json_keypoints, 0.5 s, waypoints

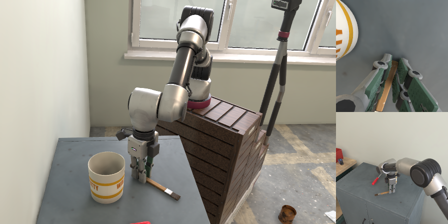R 911 111 919, -1 0 -100, -100 -1 1, 13. Camera 1455 523 1536, -74 -46 -50, -57 81 10
{"arm": {"points": [912.0, 110.4, 1039.4, 927.4, 110.8, 919.2, 894.0, 110.6, 919.6]}}

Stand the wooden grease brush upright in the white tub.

{"arm": {"points": [911.2, 110.2, 1054.9, 919.9, 110.4, 934.8, 899.9, 110.3, 935.0]}}
